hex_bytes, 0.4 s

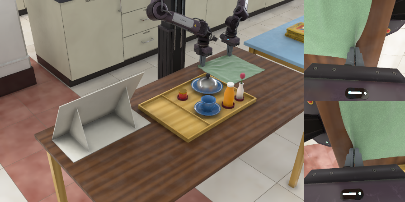R 297 1048 1957, 2 100 -3, 60 -4 -80, 2. L 484 1049 2092, 2 100 -3, -60 4 80, 2. Base. Camera 1062, 0 56 83, 100 1 0

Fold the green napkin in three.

8027FE7D5800800800F4080A7FC7D5800800800FFF800800800
